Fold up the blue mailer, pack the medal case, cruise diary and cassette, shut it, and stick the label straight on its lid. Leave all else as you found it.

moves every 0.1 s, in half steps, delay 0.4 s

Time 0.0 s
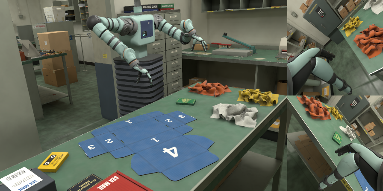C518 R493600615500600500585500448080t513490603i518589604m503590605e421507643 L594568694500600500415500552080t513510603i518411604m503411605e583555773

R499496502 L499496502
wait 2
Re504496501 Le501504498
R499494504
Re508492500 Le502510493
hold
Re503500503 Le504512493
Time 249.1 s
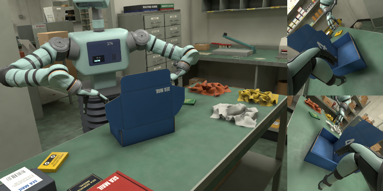C518 R444589485513599508598486510080t513490603i517589604m503589605e349553508 L525589524485599495569514571043t512489604i518433605m504433605e560565611

B508493535
B511492543
B510493539
B506495524
hold
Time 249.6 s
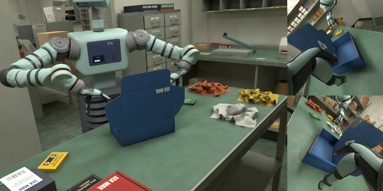C518 R448589485513599508598486514080t513490603i517589604m503589605e352553505 L528589527486599494566514574043t512489604i518433605m504433605e559565614

hold
hold
hold
hold
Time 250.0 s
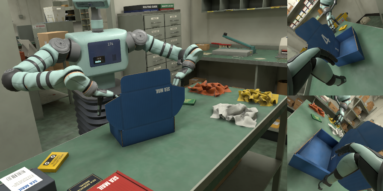C518 R459590481512599510596486523080t513490603i517589604m503589605e362553492 L535590531486599493558514580043t512489604i518433605m504433605e557565623

hold
hold
hold
hold
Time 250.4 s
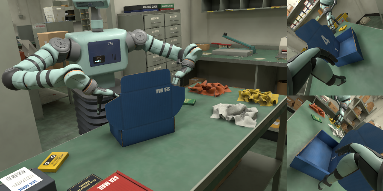C518 R459589482512599510596486523080t513490603i517589604m503589605e362553492 L534589532486599492559514580043t512489604i518433605m504433605e557565623

R482500487497514503500t500505501i500495501m500495500
R464504469493528506500
R456504463492532507500m500495500
R456504463492532507500t499505501i500498501m500499500
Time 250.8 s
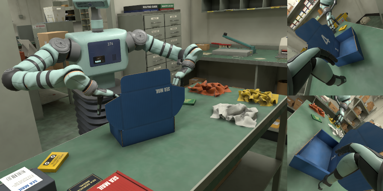C518 R459589482512599510596486523080t513490603i517589604m503589605e362553492 L534589532486599493559514580043t512489604i518433605m504433605e557565623

R458506464492534507500t499501500i500499500m500499500
R460504464490534507500
R460504464490532509500
R460506462492532509500t500499500
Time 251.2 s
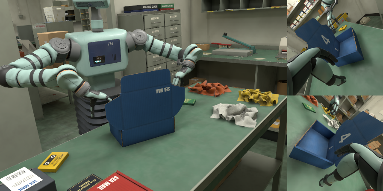C518 R451590475509600503599491504077t513495604i517584605m503584605e356550494 L534589532486599493559514580043t512489604i518433605m504433605e557565623

R461506457492532507500
R467506451492532507500
R481506435492530507500
R497506418492526507500
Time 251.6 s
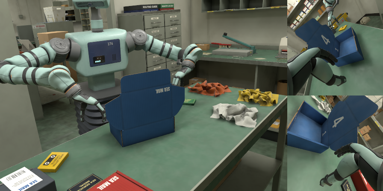C518 R442592466503600495598496479075t512496604i517583605m503584605e350545496 L534589532486599493559514580043t512489604i518433605m504433605e557565623

R509508410493522506500
R519508407495518504500
R523506406495516504500
R523506408493516504500
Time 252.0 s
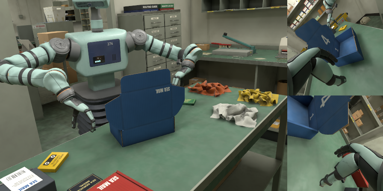C518 R436594452496599489590499457076t512495605i517583605m503584605e349544497 L534589532486599493559514580043t512489604i518433605m504433605e557565623

R523508408493516504500
R522514410493516504500
R520536425495514504500
R515560444495510504500
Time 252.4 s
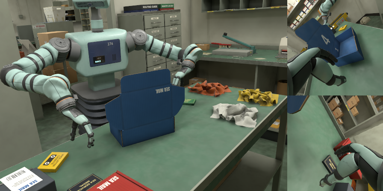C518 R440597431491599487583500444076t512495605i517583605m503584605e362549491 L534589531486599493559514580043t512489604i518433605m504433605e557565623

R508572469
R504570491
R501542502
R499512504
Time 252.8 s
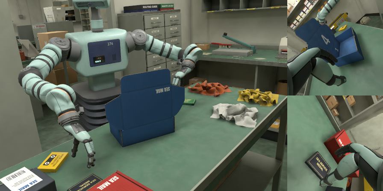C518 R444604412487598486576501435076t512495605i517583605m503584605e381552488 L534589532486599493559514580043t512489604i518433605m504433605e557565623

hold
hold
hold
hold
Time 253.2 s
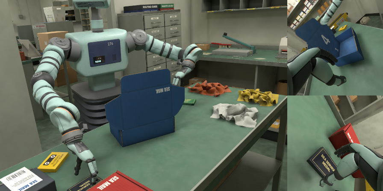C518 R445616409486598485576501435076t512495605i517583605m503584605e392558489 L534589532486599493559514580043t512489604i518433605m504433605e557565623

R499494502
hold
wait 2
R499508502
R498518501
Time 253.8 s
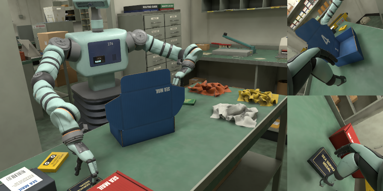C518 R445616409486598484576500435076t512495605i517583605m503584605e392558489 L534589532486599493559514580043t512489604i518433605m504433605e557565623

R499522498
R500520500
R499510502
hold
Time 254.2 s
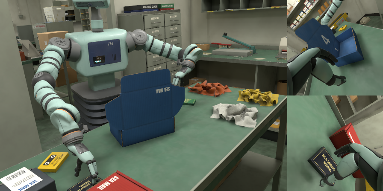C518 R445618409486598484576500435076t512495605i517583605m503584605e393558489 L534589532486599493559514580043t512489604i518433605m504433605e557565623

R497496503
hold
hold
hold
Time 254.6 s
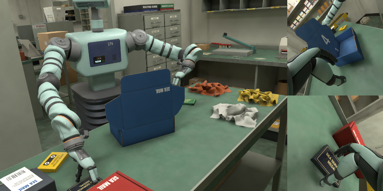C518 R445622408486598484576500435076t512495605i517583605m503584605e397560490 L534589532486599493559514580043t512489604i518433605m504433605e557565623

hold
R497496505
hold
R497496505
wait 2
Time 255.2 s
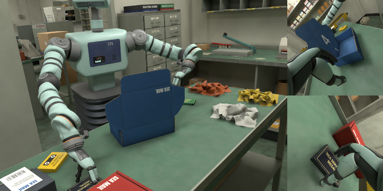C518 R445622408486598484576500435076t512495605i517583605m503584605e397560490 L534589532486599493559514580043t512489604i518433605m504433605e557565623

Rt500505500i500495500m500495500
hold
Ri500495500m500495500
Rt500503500i500496500m500495500
Rt500504500i500495500m500495500
Rt500504500m500495500
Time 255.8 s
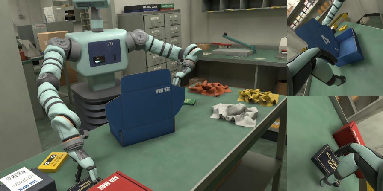C518 R445622408486598484576500435074t512496605i517582605m503583605e397560490 L534589532486599493559514580043t512489604i518433605m504433605e557565623

Rt500504500i501495500m500495500
Rt500504500i501495500m500495500
Rt500504500i500495500m500495500
Rt500501500i500499500m500499500
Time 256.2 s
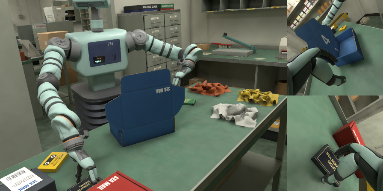C518 R445622408486598484576500435062t513501605i517576605m503576605e397560490 L534589532486599493559514580043t512489604i518433605m504433605e557565623

Rt500506500i500497500m500499500
Rt500512500i500494500m500498500
Rt501515500i500492500m500496500
Rm500496499
Rt501514499i499490499m500494499
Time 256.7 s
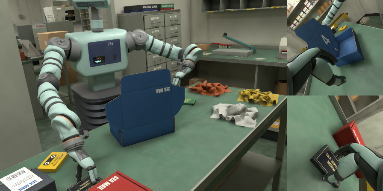C518 R445622408486598484576500435054t513504605i518571605m503572605e397560490 L534589532486599493559514580043t512489604i518433605m504433605e557565623

hold
R499476504
R499442504
R498416507
R496404514
R491412532499492498500e441464490
R486434560500484500500
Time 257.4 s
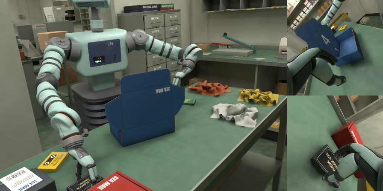C518 R445618408486598484576500435053t513505605i517571605m503571605e395560490 L534589531486599493559514580043t512489604i518433605m504433605e557565623

R481458585502478499500
R476476597502476499500
R475486601502474499500
R478490602502472499500
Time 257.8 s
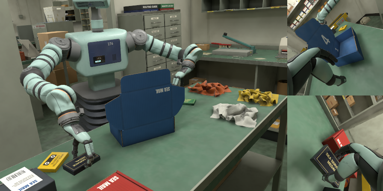C518 R444600413487598483578500438053t513505605i517570605m503571605e383552488 L534589532486599493559514580043t512489604i518433605m504433605e557565623

R479490600502472499500
R479490600502474499500
R484492603502472501500
R490492603504468501500
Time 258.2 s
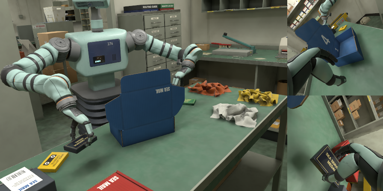C518 R439595434490598480588500453053t513505605i517570605m503571605e363549491 L534589532486599493559514580043t512489604i518433605m504433605e557565623

R500492602504466499500
R510492599502466499500
R518492597502466499500t499515499
R523494593502464499500
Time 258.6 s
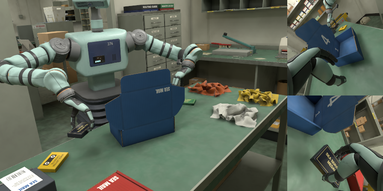C518 R435594456494597479596500473053t513505605i517570605m503571605e349545497 L534589532486599493559514580043t512489604i518433605m504433605e557565623

R535494586502464499500
R555496576502466499500
R574498562502468499500
R588498543500472500500
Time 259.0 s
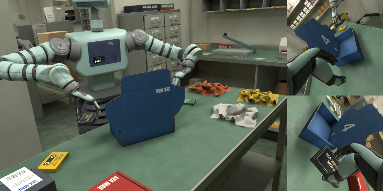C518 R438593477500598478600500499053t512505605i517570605m503571605e344542500 L534589532486599493559514580043t512489604i518433605m504433605e557565623

R593500533500476500500
R596502528500476500500
R590510516500480500500
R579522498501484498500
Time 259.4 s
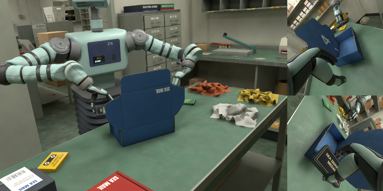C518 R451593492505598479597500524053t512505604i517570605m503571605e352547495 L534589532486599493559514580043t512489604i518433605m504433605e557565623

R554522491501490498500t502515499
R521510494499496498500
R501500498
hold
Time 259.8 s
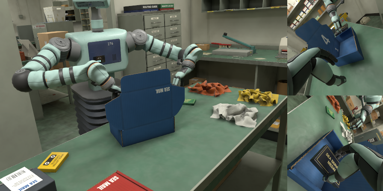C518 R472595496507598481592501539053t512505604i517570605m503571605e374554489 L534589532486599493559514580043t512489604i518433605m504433605e557565623

hold
hold
hold
R499498498
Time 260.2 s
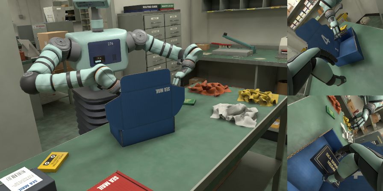C518 R477598495509598481590500543053t513505604i517571605m503571605e381557489 L534589532486599493559514580043t512489604i518433605m504433605e557565623

hold
hold
R498496501
hold
R498502501
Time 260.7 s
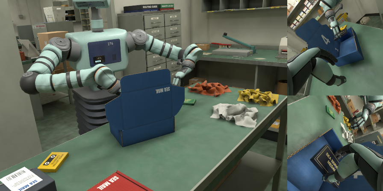C518 R478598495509598481590500543053t513505604i517571605m503571605e381557489 L534589532486599493559514580043t512489604i518433605m504433605e557565623

R499534496t500514499i501491499
R502566493
R502580493
R501578496
R499558498
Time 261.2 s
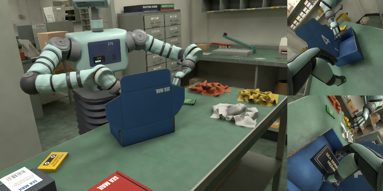C518 R478599494509598481591500543053t513505604i517571605m503571605e381558489 L534589532486599493559514580043t512489604i518433605m504433605e557565623

R498538501
R499516502
hold
hold
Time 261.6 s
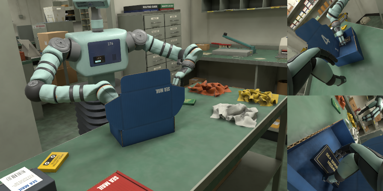C518 R478617492509598482590500543053t512505604i518570605m504571605e382567493 L534589532486599493559514580043t512489604i518433605m504433605e557565623

Rt500511500i499494500m500497500 L512504542500494492500t501503500i500497500m500497500
Rt500504500i500498500m500499500 L525512585500486485500t501508500i500492500m500492500
R497496505t500499500i500501500m500501500 L530516602499484484500t500513500i500487500m500487500
R497490505t500499500i500501500m500501500 L530516602499484484500t500516500i500483500m500483500
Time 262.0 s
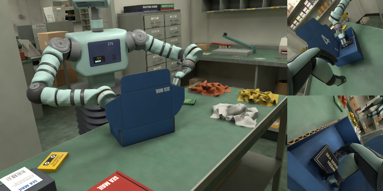C518 R478621492509598481590500543053t512505604i518570605m504571605e382570495 L534589532486599493559514580043t512489604i518433605m504433605e557565623

R497458503t500498500i500502500m500502500 L531516599499484484500t500515499i500488500m500485500e479472608
R497426503t500498500i500502500m500503500 L530518597501484481500i500493500e470472605
R491414513t500495500i500507500m500506500 L530520595501484481500i500497499e461472601
R483412521t500494500i500509500m500508500 L527524594501484483500e452482593
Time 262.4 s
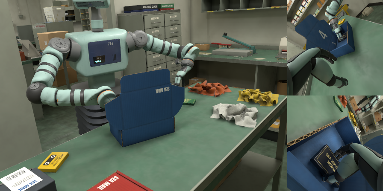C518 R478621493509598481590500543056t512503604i518572605m504572605e382570495 L540592549497600491552509585062t513498604i518423605m504423605e557562640

R466418527504504499500t500496500i500507500 L524542583502486485500
R448428523510510499500 L519564565500488487500
R433450499518516497500 L511576538
R422470475522522496500i499500500 L503574516501498498500
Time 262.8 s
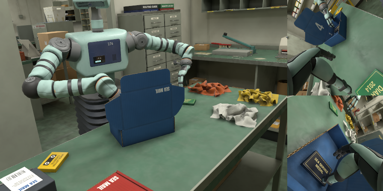C518 R477605495509598481591500542063t512500604i518576605m503576605e381563491 L548597570512599491542503591080t513510603i518414605m504411605e550556664

R418482461524524495500 L499544502
R419486459524524495500 L498512501
R419488459524524495500
R424488462522522496500
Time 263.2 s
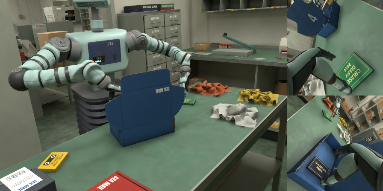C518 R465592497510599489594495533071t512497604i518581605m503581605e370554490 L551612582519598492536501593080t513510603i518413605m504411605e539561677

R454492478514514498500
hold
R500498500
hold
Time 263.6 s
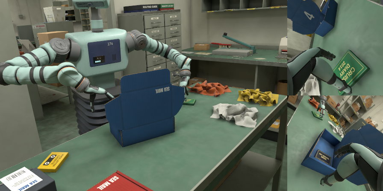C518 R448589488513599505598487514071t512497604i517581605m503581605e351547496 L551616582519598492535500594080t513510603i518413605m504411605e537565677

hold
hold
hold
R497498503 L498494501
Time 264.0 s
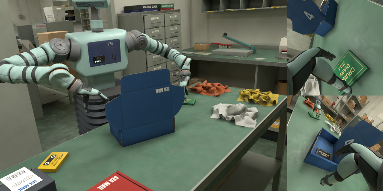C518 R444589486514599508599486509071t512497604i517581605m503581605e346545499 L551616582519598493535500594080t513510603i518413605m504411605e537565677

R499498502
hold
hold
hold
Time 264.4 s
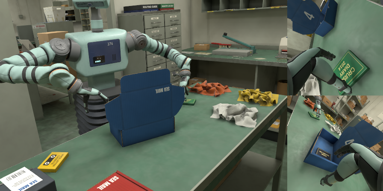C518 R444589486514599508599486509071t512497604i517581605m503581605e346545499 L551616582519598493535500594080t513510603i518413605m504411605e537565677

L501502504
L504506507
L502512506e490516501
L499520502499502498500
L498522501
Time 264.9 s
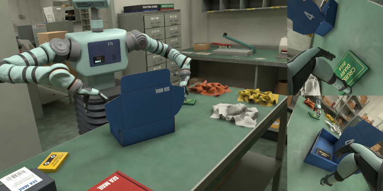C518 R444589486513599508599486509071t512497604i517581605m503581605e346545499 L551615582519598493535500594080t513510603i518413605m504411605e537565677

L500518500
L499510502
L499502502
hold
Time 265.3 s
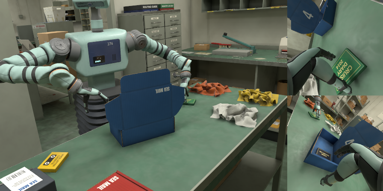C518 R444589486513599508599486509071t512497604i517581605m503581605e346545499 L552619583520598492536500593080t513510603i518413605m504411605e536567677

hold
hold
hold
hold
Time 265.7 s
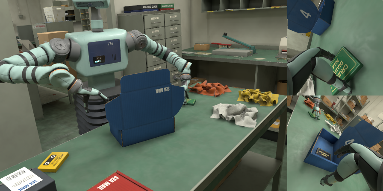C518 R444589486513599508599486509071t512497604i517581605m503581605e346545499 L552622583520598492536500593080t513510603i518413605m504411605e535569676

L500498500
hold
L501498502
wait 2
Lt500496501i500504500m500505500
Li500504500
Lt500494501i500502500m500505500
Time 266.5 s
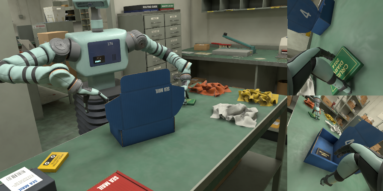C518 R444589486513599508599486509071t512497604i517581605m503581605e346545499 L552622583520598492536500593080t513510603i518413605m504411605e535569676

Lt500494500i500495498m500505500
Lt500499500m500505500
Lm500505500
Lm500505500
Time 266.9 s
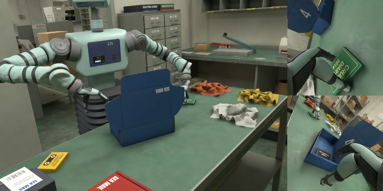C518 R444589486513599508599486509071t512497604i517581605m503581605e346545499 L552622583520598492536500593078t513507604i517419607m504415605e535569676

Lt500494501i500498499m499500500
Lt500487502i500502501m500501500
Lt500482502i500505501m500502500
Li500506501m500505500
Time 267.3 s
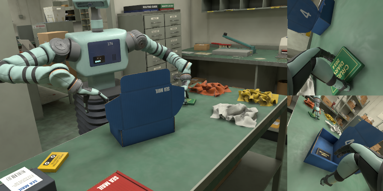C518 R444589486513599508599486509071t512497604i517581605m503581605e346545499 L552622583520598492536500593076t513506604i517416606m504420605e535569676

Lm500507500
L498478501m500508500
L498444501
L498418499
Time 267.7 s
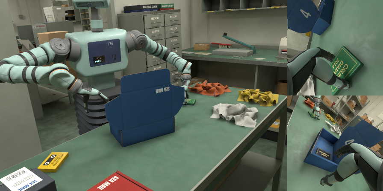C518 R444589486513599508599486509071t512497604i517581605m503581605e346545499 L552622583520598492536500593071t513502605i517417606m504418605e535569676

L494406493500502500500e527444500
L485414475500508500500
L472434448500516500500
L464456427500522500500
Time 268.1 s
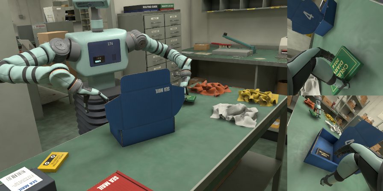C518 R444589486513599508599486509071t512497604i517581605m503581605e346545499 L552614582520598492536500593071t513502605i517418606m503419605e537565677

L461476417501526502500e550508415
L458484412499528502500e541530405
L453486411498530501500e534534396
L454488413498530501500e525538391
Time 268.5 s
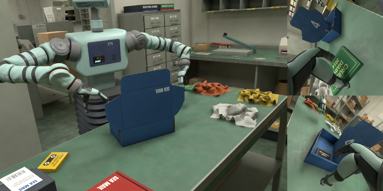C518 R444589486513599508599486509071t512497604i517581605m503581605e346545499 L548598574520598491544499590071t513502605i517418606m503419605e545554672

L453488411498528501500e515538387
L452488412498528501500e506532386
L452488414498528501500e499526388
L445490418498526501500
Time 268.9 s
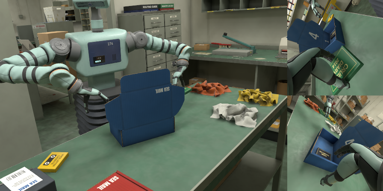C518 R444589486513599508599486509071t512497604i517581605m503581605e346545499 L539595554517598488562499578071t513502605i517418606m503419605e555558651

L435494425498522501500
L429496433498520499500
L422498439498518499500
L417500445500516500500
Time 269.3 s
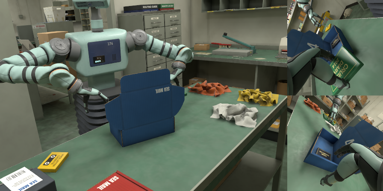C518 R444589486513599508599486509071t512497604i517581605m503581605e346545499 L529593535513598484577500563071t513502605i517418606m503419605e557565627

L417502445500514500500
L429510442498512501500t499488501e453518424
L451524437498512501500
L471524452
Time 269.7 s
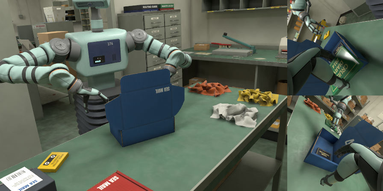C518 R444589486513599508599486509071t512497604i517581605m503581605e346545499 L513593519511598482586499551071t513502605i517418606m503419605e553567605

L490512480498502501500
hold
hold
hold
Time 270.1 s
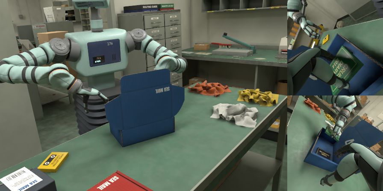C518 R444589486514599508599486509071t512497604i517581605m503581605e346545499 L499597506510598482591499543071t513502605i517418606m503419605e544570588

hold
L501534498
L504570493
L505582494
